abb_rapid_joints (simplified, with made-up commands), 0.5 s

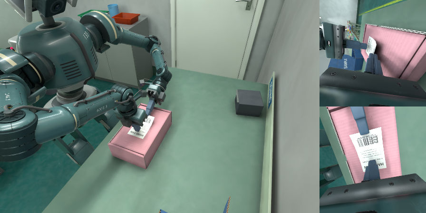R joints 98 31 -111 118 89 -60 -5, 367 -51 109, 1 20 -98, 100 0 1, 0. L joints 40 53 -65 115 112 -39 -152, 367 40 111, 0 -91 -42, 0 42 -91, 0. Torso joints 381. Base. Camera 700 -461 676, -35 66 -66, 90 42 -6
T_ROB_R: MoveAbsJ [98.1,31.4,-111.3,117.9,88.6,-60.1,-4.8], v10, fine, tool0;
T_ROB_R: g_MoveTo 0.0;
T_ROB_L: MoveAbsJ [40.3,53.2,-65.0,114.6,111.5,-39.1,-152.4], v10, fine, tool0;
T_ROB_L: g_MoveTo 0.2;
Set_torso [380.9];
Set_base [0.0,0.0,0.0];

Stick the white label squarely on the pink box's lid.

T_ROB_R: MoveAbsJ [96.4,30.7,-112.2,117.0,86.4,-59.0,-4.2], v30, fine, tool0;
T_ROB_L: MoveAbsJ [40.6,53.2,-65.1,114.6,111.2,-39.3,-151.9], v10, fine, tool0;
T_ROB_L: g_MoveTo 13.2;
Set_base [0.1,0.0,0.0];
